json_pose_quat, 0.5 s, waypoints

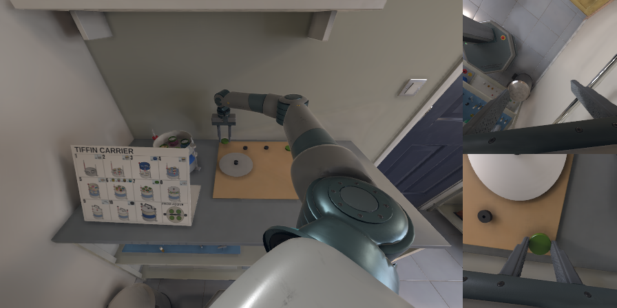R 678 -560 910, 4 -4 -100, 71 70 0, 45. L 199 553 1194, 0 0 -100, 0 100 0, 128. Base. Head -45 41. Camera 113 -59 1462, 53 -53 -66, -70 -71 0
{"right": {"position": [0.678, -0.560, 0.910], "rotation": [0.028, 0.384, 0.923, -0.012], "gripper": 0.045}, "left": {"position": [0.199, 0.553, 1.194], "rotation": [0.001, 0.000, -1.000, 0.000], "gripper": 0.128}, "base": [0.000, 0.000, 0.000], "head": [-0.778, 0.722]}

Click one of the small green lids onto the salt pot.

{"right": {"position": [0.697, -0.434, 1.047], "rotation": [0.023, 0.589, 0.807, -0.018], "gripper": 0.035}, "left": {"position": [0.199, 0.554, 1.193], "rotation": [0.000, 0.000, -1.000, 0.000]}}
